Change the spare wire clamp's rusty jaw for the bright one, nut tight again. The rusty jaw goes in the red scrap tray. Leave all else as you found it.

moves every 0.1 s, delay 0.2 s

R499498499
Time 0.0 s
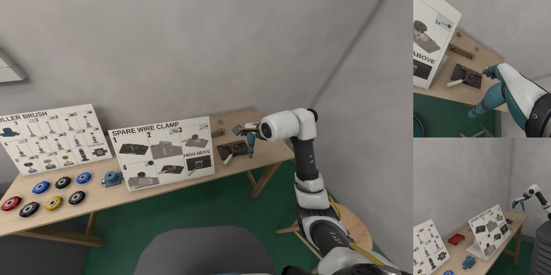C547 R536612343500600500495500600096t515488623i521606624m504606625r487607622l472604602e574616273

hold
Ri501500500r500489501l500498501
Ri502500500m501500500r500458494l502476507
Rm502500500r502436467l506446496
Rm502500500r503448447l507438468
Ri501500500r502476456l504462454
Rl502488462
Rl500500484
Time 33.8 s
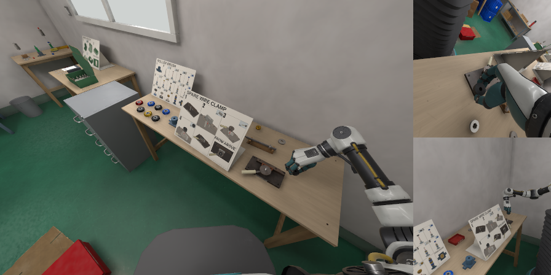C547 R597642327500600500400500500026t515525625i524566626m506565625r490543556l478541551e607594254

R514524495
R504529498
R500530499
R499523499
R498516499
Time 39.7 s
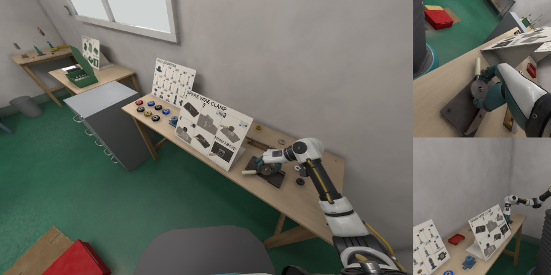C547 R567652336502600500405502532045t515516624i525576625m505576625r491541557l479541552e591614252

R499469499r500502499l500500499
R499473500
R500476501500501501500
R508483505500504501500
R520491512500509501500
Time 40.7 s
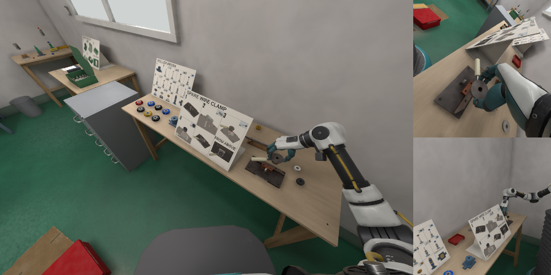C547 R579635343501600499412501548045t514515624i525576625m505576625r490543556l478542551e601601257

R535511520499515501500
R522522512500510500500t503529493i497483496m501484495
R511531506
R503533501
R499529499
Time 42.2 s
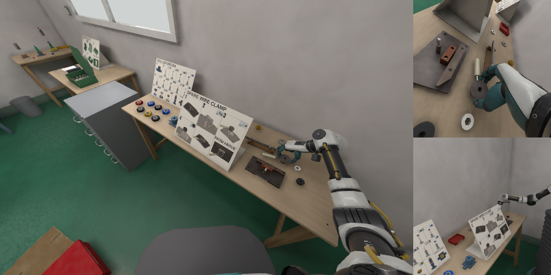C547 R600656355498600497430501571046t514515624i524576625m506575625r490543556l478542551e592606266

R499497499t500497500i500503500m500503500
R499489499t500495500i500505500m500505500
R499480498t500485500i500517500m500517500r500498504l500499504
R497469498t500479500i499521500m500523500r500499503l500499503
R494466496t501485500m500518500r500498507l501498506
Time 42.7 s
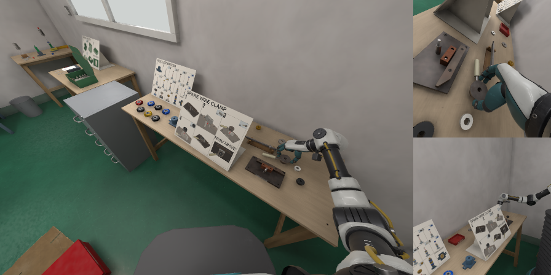C547 R600654355498600497429501571055t514510624i524580625m506580625r490543556l478542551e593606266

R485470492501498500500r500499504l500500503
R474479487501496499500r500500504l500501503
R462489481501495499500r500500502l500500502
R454496478501494500500r500500502
R452499477501493500500r500500502
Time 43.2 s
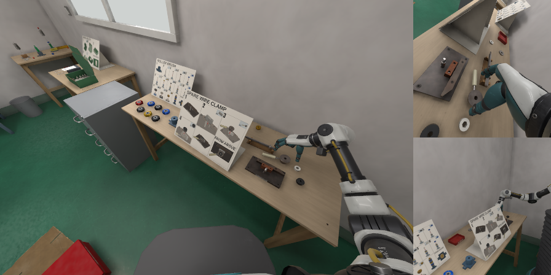C547 R593642352499600498427501568093t515493624i523600625m506601626r490541563l478541557e598602261

R455500478501493500500r500500502l501500501
R464500483501494500500r500499501l501500501
R476500489501496500500r500499501
R487499494l500499501
hold
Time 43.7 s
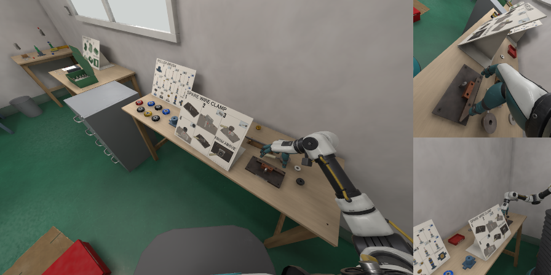C547 R573642342500600500420500560093t515493624i523600625m506601626r490540566l479540559e598606252

hold
hold
Ri500501500m500499500
Rt500499500i498502500m499483498
Rt500497499i495504499m498458483
Rt500496499i493504499m499448460
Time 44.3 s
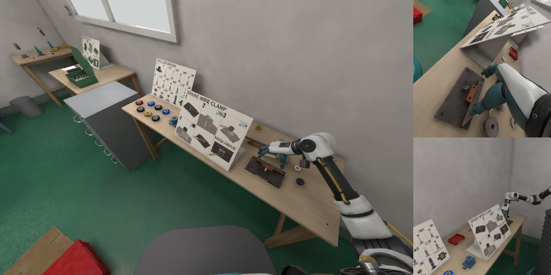C547 R571642341500600500420500560093t515493624i523601625m506600626r490540566l478539560e598607251

Rt500496499i494503499m501463455
Rm501484466
hold
hold
hold
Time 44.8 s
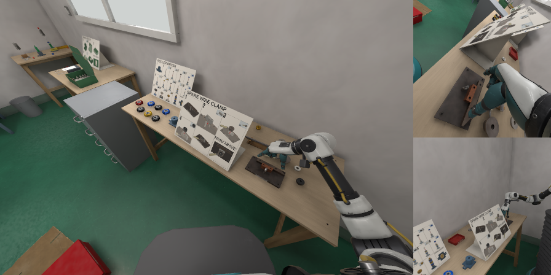C547 R571642341500600500420500560071t515488623i516605624m506544577r490540566l478539560e598607251

R499506500t500504501i500491501
R499514500t500508501
R499522499t500509501i500491501
R499525499i500493500
R499523499t499505500i499493500
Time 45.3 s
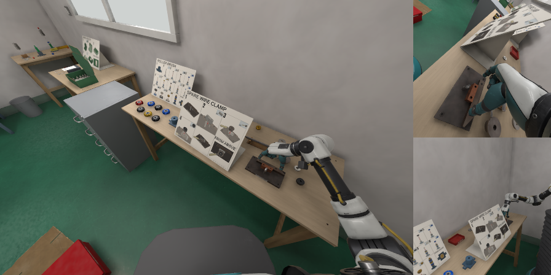C547 R571646342500600500420500560061t516494624i516597625m506543574r490540566l478539560e596609251

R499518499t499506500i499494500
R499509499i500494500
Rt500506500i500494500
R499499500t500505500i500494500
Rt500505500i500494500
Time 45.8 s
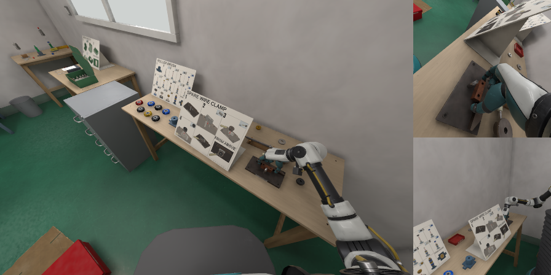C547 R571655341500600500420500560048t515502624i515587625m506543574r490540566l478539560e591614250

Rt500505500i500494500
Rt500505500i500495500
Rt500504500i500500501
Rt500504500i500501500
Rt500504500
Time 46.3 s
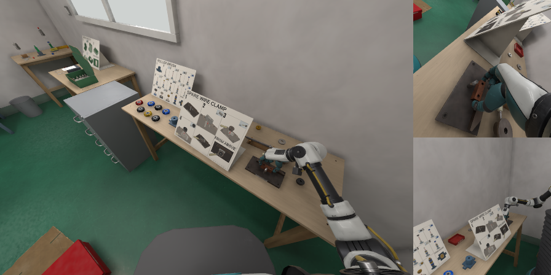C547 R571655342500600500420500560037t515510624i515579625m506543574r490540566l478539560e591614250

Rt501506500i501492499m500500499r500500499l500500499
Rt501514499i501483498m501500497r500500497l501500497
Rt501521497i502477496
Rt501521497m500500497r500500497l501501497
Rt502523496i503478495m500500497r500500497l501501497
Rm500500497r500500497
Rm500500497r500500497l500500498
